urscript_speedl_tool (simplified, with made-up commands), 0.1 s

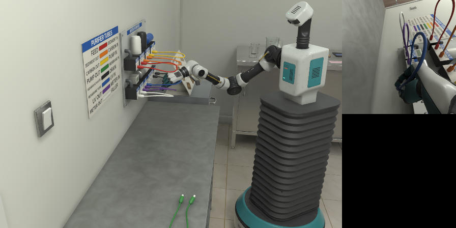R -42 684 1941, -71 69 12, -44 -32 -84, 0, tips -1 39 121, 18 53 124, 7 45 63, -10 43 56, -22 42 51. Base. Camera 1668, 0 40 92, 100 0 0

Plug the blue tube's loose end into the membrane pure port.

speedl(in_tool([-0.073, 0.072, -0.097, -0.53, -0.66, -0.59]), a=5)
rq_move(255)
set_thumb([0.000, 0.000, 0.000])
set_index([0.000, 0.000, 0.000])
set_middle([0.000, 0.000, 0.000])
set_ring([0.000, 0.000, 0.000])
set_little([0.000, 0.000, 0.000])
set_base([0.000, 0.000, 0.00])
